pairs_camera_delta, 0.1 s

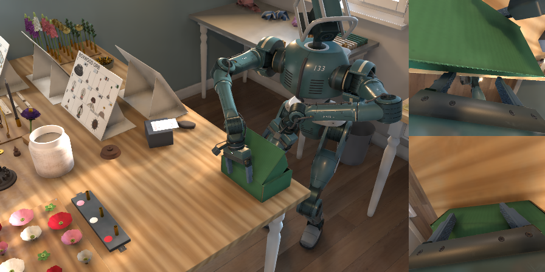R 135 149 1602, 13 90 42, -61 -26 75, 99. L 263 47 1652, -36 62 70, -58 -73 35, 88. Base. Camera 1109, 0 -82 -57

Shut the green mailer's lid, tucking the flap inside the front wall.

R: position x=+1 y=+0 z=+0 rotation rx=+0.1 ry=-0.1 rz=-0.2 | L: position x=-3 y=-1 z=-3 rotation rx=+4.5 ry=-0.3 rz=-5.7 | base forward=+0 left=+0 turn_left=+0.0
